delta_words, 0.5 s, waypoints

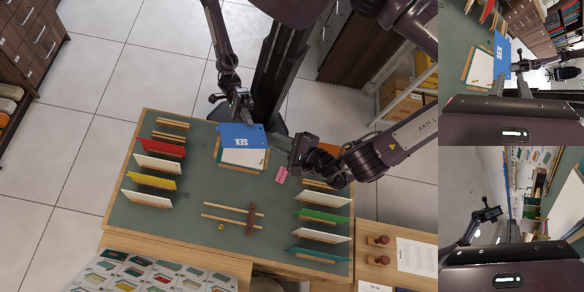R 152 864 463, 28 -22 -93, -8 96 -25, 0. L 210 773 361, -58 53 62, 10 -71 70, 26. Base. Camera 988, 5 91 40, 100 -6 0

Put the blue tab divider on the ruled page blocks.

R right 27 down 36 near 12 tipaway 12 cw 13 tipright 6 close 1 L right 8 down 5 near 3 tipnear 13 cw 10 tipright 7 B500500500
